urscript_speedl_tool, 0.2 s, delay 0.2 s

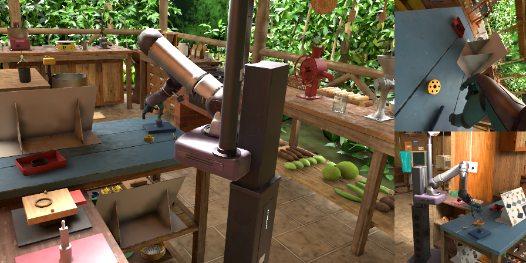R -196 514 1634, -17 91 38, -91 0 -42, 40, tips 15 9 124, 15 85 126, 6 44 74, -10 40 66, -21 39 59. Base. Camera 626, 2 34 94, 100 -5 0

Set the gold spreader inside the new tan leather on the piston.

speedl(in_tool([0.058, 0.029, 0.056, -0.04, 0.00, -0.06]), a=5)
rq_move(147)
set_thumb([0.000, 0.000, 0.000])
set_index([0.000, 0.000, 0.000])
set_middle([0.000, 0.000, 0.000])
set_ring([0.000, 0.000, 0.000])
set_little([0.000, 0.000, 0.000])
set_base([0.000, 0.000, 0.00])
